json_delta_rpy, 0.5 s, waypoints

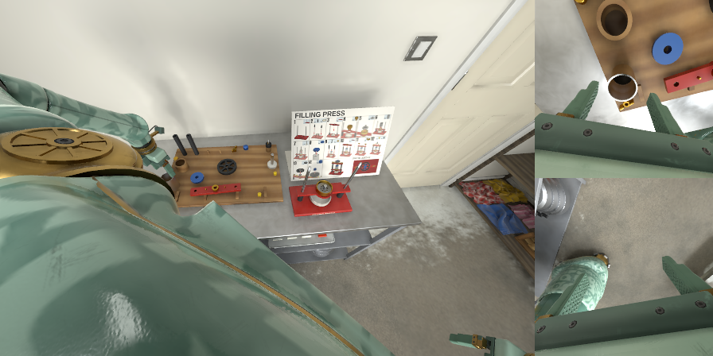R 350 -448 844, 0 0 -100, 0 -100 0, 110. L 159 642 922, 1 0 -100, 23 -97 0, 74. Base. Head 40 55. Camera 87 47 1482, 44 37 -82, 64 -77 0

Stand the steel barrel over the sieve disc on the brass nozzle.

{"right": {"position": {"x": 0.3, "y": 0.0, "z": 0.0}}, "left": {"position": {"x": -4.7, "y": 1.5, "z": -18.1}, "rotation": {"roll": 0.1, "pitch": 0.2, "yaw": 0.0}}, "base": {"forward": 0.2, "left": -0.3, "turn_left": 0.0}, "head": {"pan": -0.5, "tilt": 0.0}}
